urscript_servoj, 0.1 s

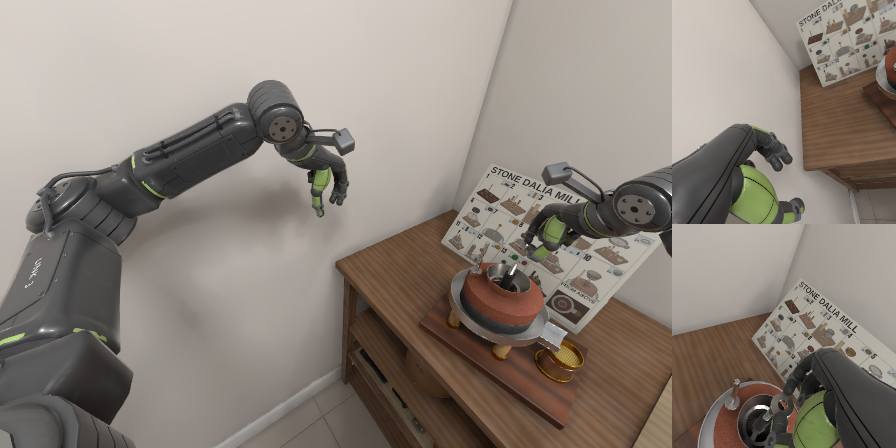R joints 81 29 -64 80 61 -74 51, 631 -91 272, -1 27 -96, 100 3 0, 12, tips 18 26 107, 18 62 108, 7 44 67, -10 42 59, -21 40 54. L joints 93 60 -69 106 75 -84 38, 517 282 326, -1 0 -100, -100 10 1, 40, tips 15 -19 125, 24 -74 125, 6 -74 125, -10 -40 66, -22 -39 59. Torso joints 456. Base. Head 28 36. Camera 103 48 621, 72 38 -59, 47 -89 0
servoj([1.4190, 0.5089, -1.1105, 1.4046, 1.0722, -1.2905, 0.8852]) # right
rq_move(222) # right
set_thumb([0.018, 0.026, 0.107]) # right
set_index([0.018, 0.062, 0.108]) # right
set_middle([0.007, 0.044, 0.067]) # right
set_ring([-0.010, 0.042, 0.059]) # right
set_little([-0.021, 0.040, 0.054]) # right
servoj([1.6283, 1.0492, -1.2056, 1.8414, 1.3017, -1.4660, 0.6658]) # left
rq_move(149) # left
set_thumb([0.015, -0.019, 0.125]) # left
set_index([0.024, -0.074, 0.125]) # left
set_middle([0.006, -0.074, 0.125]) # left
set_ring([-0.010, -0.040, 0.066]) # left
set_little([-0.022, -0.039, 0.059]) # left
set_torso([0.456])
set_base([0.000, 0.000, 0.0000])
set_head([0.4843, 0.6209])

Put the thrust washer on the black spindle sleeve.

servoj([1.4196, 0.5062, -1.1110, 1.4038, 1.0706, -1.2906, 0.8873]) # right
rq_move(230) # right
set_thumb([0.018, 0.027, 0.106]) # right
set_index([0.018, 0.060, 0.107]) # right
set_middle([0.006, 0.044, 0.067]) # right
servoj([1.6273, 1.0523, -1.2055, 1.8401, 1.3025, -1.4643, 0.6616]) # left
set_thumb([0.015, -0.019, 0.124]) # left
set_little([-0.021, -0.039, 0.059]) # left
set_base([0.000, -0.001, -0.0009])
